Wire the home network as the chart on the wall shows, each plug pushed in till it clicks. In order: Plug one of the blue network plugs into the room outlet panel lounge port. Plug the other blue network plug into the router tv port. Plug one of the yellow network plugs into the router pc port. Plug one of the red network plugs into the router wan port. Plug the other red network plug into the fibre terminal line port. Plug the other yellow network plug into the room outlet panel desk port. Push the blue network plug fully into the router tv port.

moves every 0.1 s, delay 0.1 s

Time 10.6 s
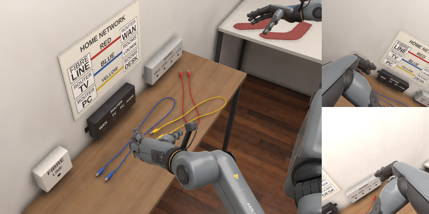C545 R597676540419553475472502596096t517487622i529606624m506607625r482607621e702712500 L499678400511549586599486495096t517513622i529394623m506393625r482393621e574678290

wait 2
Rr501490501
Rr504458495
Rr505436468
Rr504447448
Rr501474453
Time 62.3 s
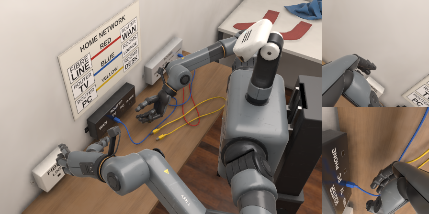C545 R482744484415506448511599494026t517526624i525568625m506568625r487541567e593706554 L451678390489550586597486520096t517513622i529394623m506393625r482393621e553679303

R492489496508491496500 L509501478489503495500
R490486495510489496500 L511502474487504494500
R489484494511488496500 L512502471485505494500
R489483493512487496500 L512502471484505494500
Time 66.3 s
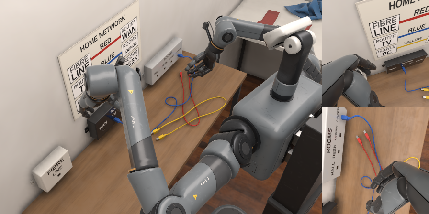C545 R536726531417547469537587534026t517526624i525568625m506568625r487541567e651701543 L462683432538591519586474456096t517513622i529394623m506393625r482393621e502678342

R498500498 L499500498
hold
hold
L501500500
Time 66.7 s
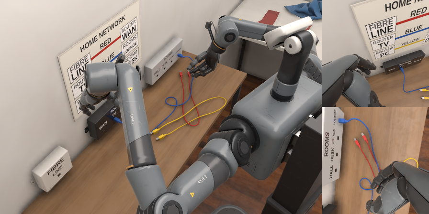C545 R536726530417547470537587534026t517526624i525568625m506568625r487541567e650701543 L461683433538591519586474455096t517513622i529394623m506393625r482393621e502678342

hold
hold
hold
R497502495502496498500
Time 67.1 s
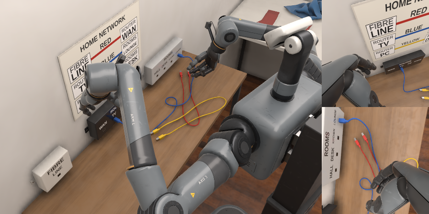C545 R536726530417547470537587534026t517526624i525568625m506568625r487541567e650701543 L462683433538591520586474455096t517513622i529394623m506393625r482393621e502678342

R494504490504492496500
R490506487505489494500
R488507484507487493500
R487508482508485493500
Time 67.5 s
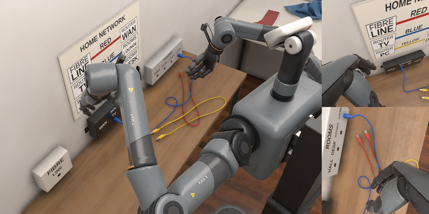C545 R533728526425554463538582544026t517526624i525568625m506568625r487541567e641702546 L462683433538591519586474455096t517513622i529394623m506393625r482393621e502678342

R487508481509485493500
R487507481509485493500
R488507481509485494500
R488508481510485495500
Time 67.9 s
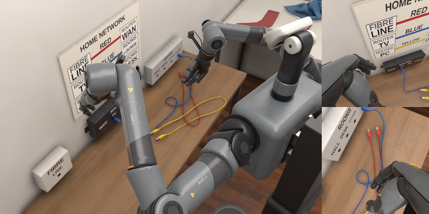C545 R528732518441567455534571562026t517526624i525568625m506568625r487541567e628702548 L462683433538591519586474455096t517513622i529394623m506393625r482393621e502678342

R487508481510485496500
R487508480510485496500
R488508480511485496500
R488508480511485497500
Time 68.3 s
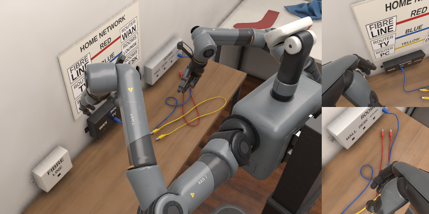C545 R523736509456577454522559578026t517526624i525568625m506568625r487541567e615700547 L462683433538591519586474455096t517513622i529394623m506393625r482393621e502678342

R488508480510485498500
R488508480510485499500
R488508480511484500500
R488508480511485500500
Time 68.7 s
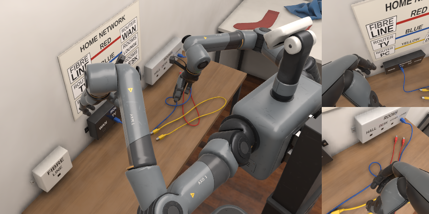C545 R518740501469586459504545589026t517526624i525568625m506568625r487541567e604699545 L462683433538591519586474455096t517513622i529394623m506393625r482393621e502678342

R489508479511485501500
R489508479511485501500
R489509480511485502500
R489509480511485503500
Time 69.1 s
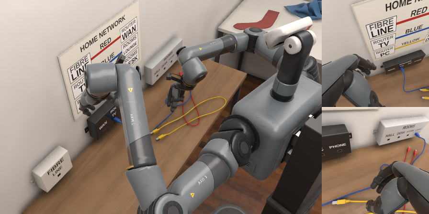C545 R513744492477592468483529594026t517526624i525568625m506568625r487541567e594697542 L462683433538591519586474455096t517513622i529394623m506393625r482393621e502678342

R489508480510485503500
R489508480510485504500e484501491
R489509480510485505500
R491508481509487505500
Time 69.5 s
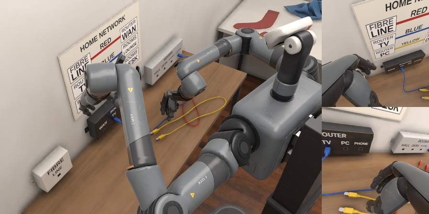C545 R508748484479595477460513591026t517526624i525568625m506568625r487541567e587696538 L462683433538591519586474455096t517513622i529394623m506393625r482393621e502678342

R492507484507488504500
R494505488505491503500
R497503493503494502500
R499501497502497502500
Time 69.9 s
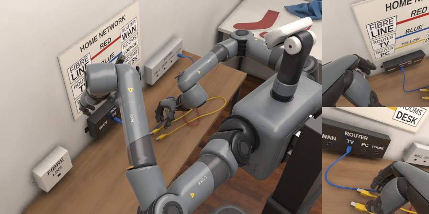C545 R505751478477596484446501584026t517526624i525568625m506568625r487541567e583695535 L462683433538591520586474455096t517513622i529394623m506393625r482393621e502678342

R500500499
hold
hold
R494505501500499499500
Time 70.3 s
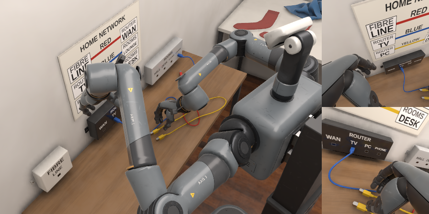C545 R504751478476596484444500583026t517526624i525568625m506568625r487541567e583695535 L462683433538591519586474455096t517513622i529394623m506393625r482393621e502678342

R488511502501498497500
R483516502502497496500
R480517502503497496500
R482517502503497497500
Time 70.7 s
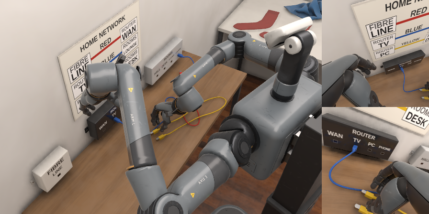C545 R499756479481597486442501581026t517526624i525568625m506568625r487541567e579697532 L462683433538591519586474455096t517513622i529394623m506393625r482393621e502678342

R487516501502497498500
R493514501
R498512501
R500509500
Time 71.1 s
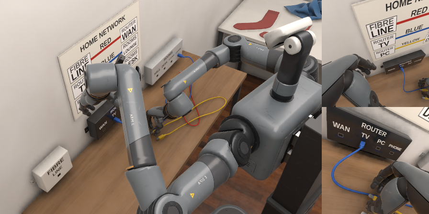C545 R494763479484598488439500579026t517526624i525568625m506568625r487541567e577699530 L462683433538591519586474455096t517513622i529394623m506393625r482393621e502678342

R500506500
hold
hold
Rt500503500i500496500m500499501
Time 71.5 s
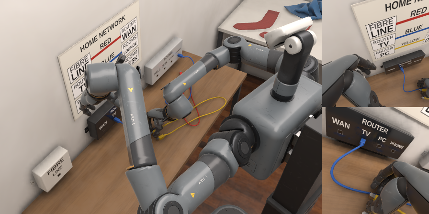C545 R494764479484598488439500579025t517526624i525568625m506567624r487541567e577699529 L462683433538591520586474455096t517513622i529394623m506393625r482393621e502678342

Rt500505500i499494500m500496501
R501503499t500505500
Rt500505500i499494500m500496501
Rt500505500i499494500m500495500
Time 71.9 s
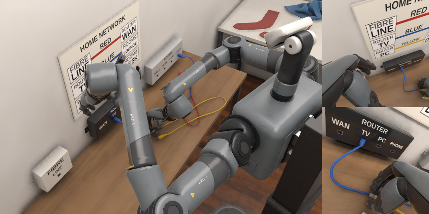C545 R494764480483598488439499579016t517531624i525562625m506564624r487541567e576699529 L462683433538591519586474455096t517513622i529394623m506393625r482393621e502678342

Rt500505500i499494500
Rt500505500i499493500m500495501
Rt500505500i499493500m500496501
Rt500500499i500497500m500496501
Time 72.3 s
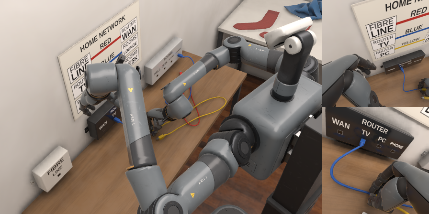C545 R494764480483598488439499579007t517534624i524555626m506561625r487541567e576699529 L462683433538591520586474455096t517513622i529394623m506393625r482393621e502678342

Rt500500499i500499499m500495500
Ri500499498m500494499
Rm500494500
Rm500495500
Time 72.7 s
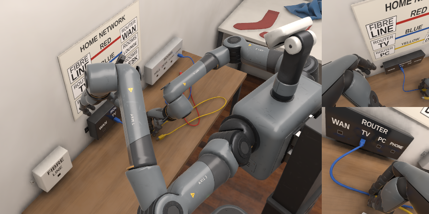C545 R494764480483598488439499579007t517532624i524554625m506557625r487541567e576699529 L462683433538591520586474455096t517513622i529394623m506393625r482393621e502678342

Rm500495500
Rm500494500
hold
Rt500504499m500498499
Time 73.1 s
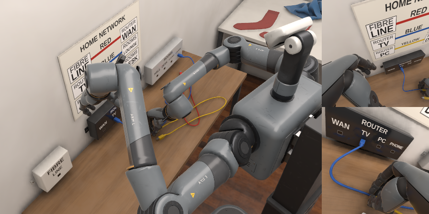C545 R494764480483598488439499579007t517532624i524555624m506555626r487541567e576699529 L462683433538591519586474455096t517513622i529394623m506393625r482393621e502678342

Rt501511497i500496499m500495497r500500498
Rt501517495i499493497m500492495r500500497
Rt502517495i499492497
Rr500500497
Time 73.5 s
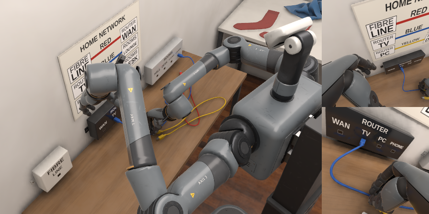C545 R494764480484598488439500579000t518539622i524551623m506554624r487541564e576699529 L462683433538591520586474455096t517513622i529394623m506393625r482393621e502679342

Rr500500497
hold
Rr500500497
hold
R501502498
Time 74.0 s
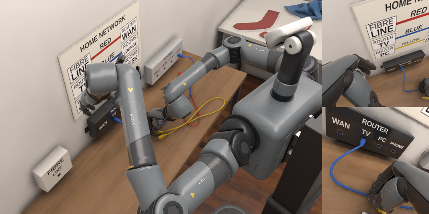C545 R494764479484598488439500579000t518539622i524551623m506554624r487541560e577699529 L462683433538591519586474455096t517513622i529394623m506393625r482393621e502678342

R501500498r500501497
R500497498
R496495496
R492494494
R489496491t500507498i500498499m500495498r500501499
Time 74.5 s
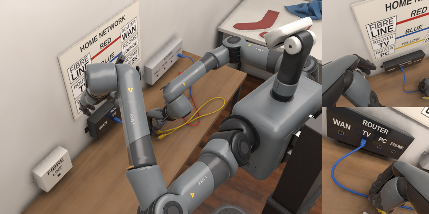C545 R493763478484598487439500579000t518539622i524551623m506554624r487542557e575699528 L462683433538591519586474455096t517513622i529394623m506393625r482393621e502678342

R487498489
R485500487e488506485
R484500487m500494498
R485501488
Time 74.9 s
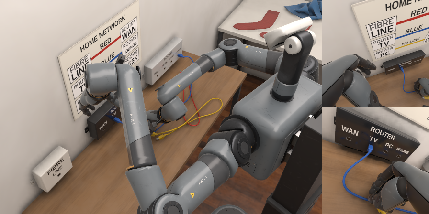C545 R487762473484598487439501579000t518539623i524551623m506555624r486543556e570700522 L462683433538591519586474455096t517513622i529394623m506393625r482393621e502678342

R486501489
R488502491
R492502494
R496502497
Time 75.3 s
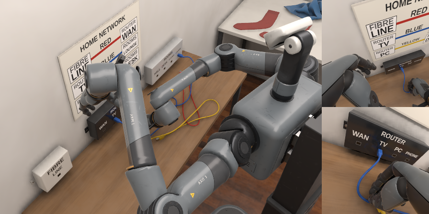C545 R481763469484598487439501579000t518539623i524551623m506554625r486543556e566701517 L462683433538591519586474455096t517513622i529394623m506393625r482393621e502678342

R498502499
Rt499501499i500503501m500501499r500499502
Rt499489501i501515502m500512500r500499505
Rt499481501i502521502m500519500r500497508
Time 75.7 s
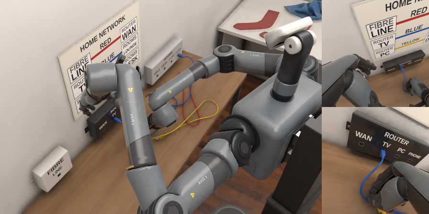C545 R480764468484598487439500579000t518538623i524553624m506556625r487542557e566701516 L462683433538591519586474455096t517513622i529394623m506393625r482393621e502678342

Rt499480501i501516500m500517500r500498507
Rt500483500i501512500m500511500r500499505
Rt500488500r500500503
Rt500491499
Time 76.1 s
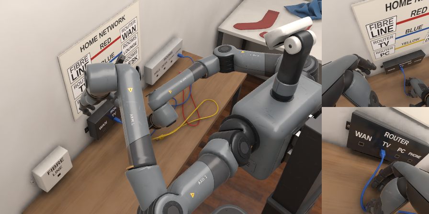C545 R480764469484598487439500579038t517519623i526573625m506574625r487540565e566701516 L462683433538591519586474455096t517513622i529394623m506393625r482393621e502678342

hold
Rt499497500
hold
R501496499t499500501
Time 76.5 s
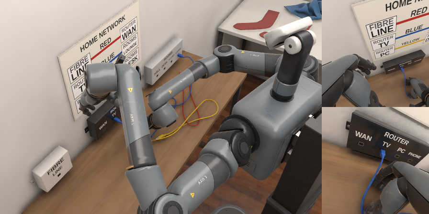C545 R480764469484598487439500579045t517513623i526575625m506575625r487540567e566701516 L462683433538591519586474455096t517513622i529394623m506393625r482393621e502678342

R501491499t500501501
R502486500t500502500
R504483500t500502500i500496500m500497500
R510483500499500502500t500508500i499494500m500495500
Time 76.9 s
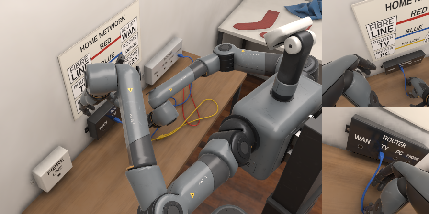C545 R481759468484598487439500579043t516515624i526575625m506575625r487540567e566698518 L462683433538591520586474455096t517513622i529394623m506393625r482393621e502678342

R515484501498500503500t500511500i499494500m500495500
R519486500497500503500t500505500i500496500m500495500
R520488500497500503500t500504500
R515492500498500503500i500498500m500499500
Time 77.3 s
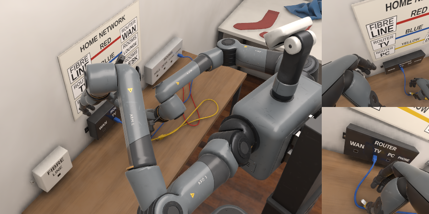C545 R487753468480597484439500579029t517523624i525568625m506569625r487540567e571696524 L462683433538591520586474455096t517513622i529394623m506393625r482393621e502678342

R509495500498500502500t501507499i500496499m500497499r500500499e507503507
R505498500t501500500i500499500m500499500r500501500
Rt500501500i500501500
Rm500501500r500500501
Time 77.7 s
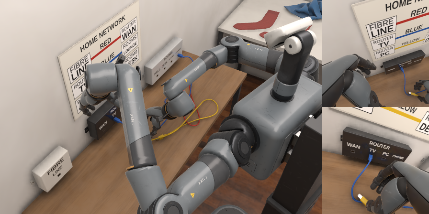C545 R491751468477596482439500579023t517526623i525566625m506567624r487540566e573697526 L462683433538591520586474455096t517513622i529394623m506393625r482393621e502678342

Rm500501500
hold
R499502499501504499500
R498505499502508498500
R497507498503512496500
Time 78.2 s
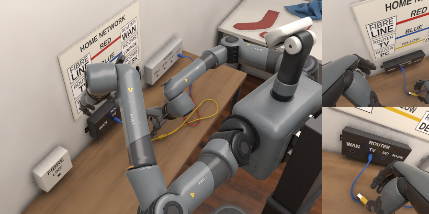C545 R491751468477596484442500582025t517526624i525568625m506568624r487540567e571697524 L462683433538591519586474455096t517513622i529394623m506393625r482393621e502678342

R496509497503514496500e483497479
R496511497503513496500e484493480
R497513499502510497500e488497483
R499515500501506498500
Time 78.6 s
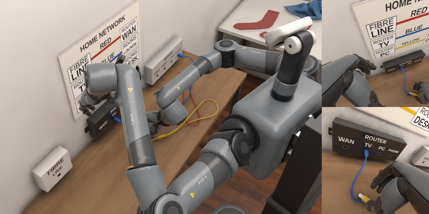C545 R489756467481598491459500591025t517526624i525568625m506568624r487540567e564696516 L462683432538591519586474455096t517513622i529394623m506393625r482393621e502678342

R500516500500503499500
R500514500500501500500
R500511500
R500507500
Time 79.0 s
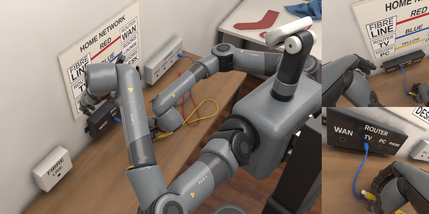C545 R489762467482598493463500593025t517526624i525568625m506568624r487540567e563698514 L462683433538591519586474455096t517513622i529394623m506393625r482393621e502678342

R500505500
hold
hold
Rt500503500i500496500m500498500
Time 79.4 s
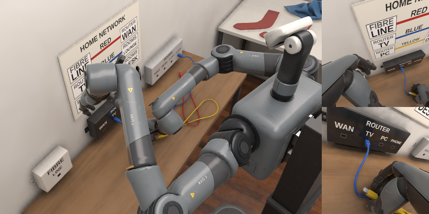C545 R489764467481598493462500593025t517526624i525568625m506568624r487540567e563699513 L462683433538591519586474455096t517513622i529394623m506393625r482393621e502678342

Rt500505500i499494500m500495500
Rt500505500
Rt500504500i499494500m500495500
Rt500504500i499494500m500495500
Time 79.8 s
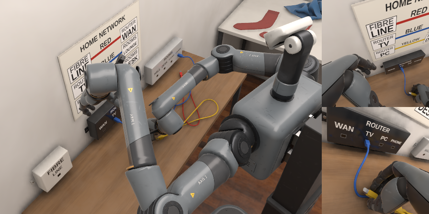C545 R489764467481598493462500593015t517531624i525562625m506563624r487540567e563699513 L462683433538591520586474455096t517513622i529394623m506393625r482393621e502678342

Rt500504500i499494500m500495500
Rt500504500i499493499m500495500
Rt500499500i500498499m500495500
Rt500502499i500496499m500499499
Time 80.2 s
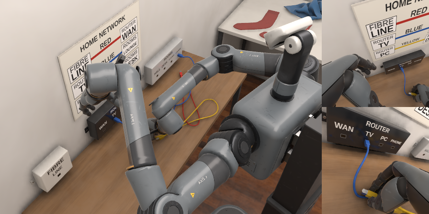C545 R489764467481598493462500593009t516532624i524557625m506558625r487540567e563699514 L462683433538591519586474455096t517513622i529394623m506393625r482393621e502678342

Rt501513496i499492497m500495497r500500498
Rt503523492i499488495m500491495r500500497
Rt504528489i499485494m500488494
Rr500500497
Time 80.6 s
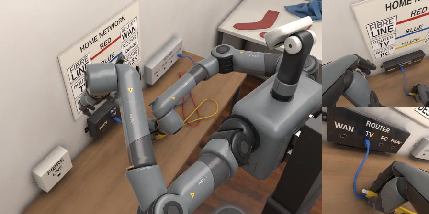C545 R489764467481598493462500593006t516534623i524556625m506557624r487540565e563699513 L462683433538591520586474455096t517513622i529394623m506393625r482393621e502678342

Rr500500497
Rr500500497
Rr500500497
hold
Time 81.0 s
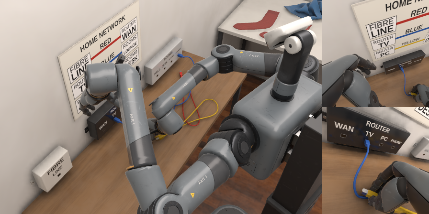C545 R489764467481598493462500593006t516535623i524556625m506557624r487540561e563699513 L462683433538591520586474455096t517513622i529394623m506393625r482393621e502678342

R501499500r500500497
R501495500
R500489500
R500483501499501499500r500501498
R500479501497502498500
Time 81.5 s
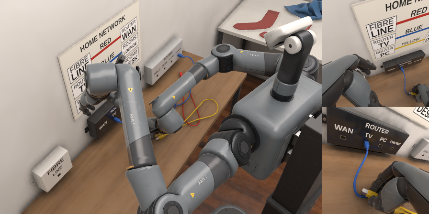C545 R489761467482598493463500593006t516535623i524556625m506557624r487540558e563697514 L462683433538591520586474455096t517513622i529394623m506393625r482393621e502678342

R500478503494504497500
R500477504491507496500r500502499
R500476506489509494500
R499476507487509494500e503489507
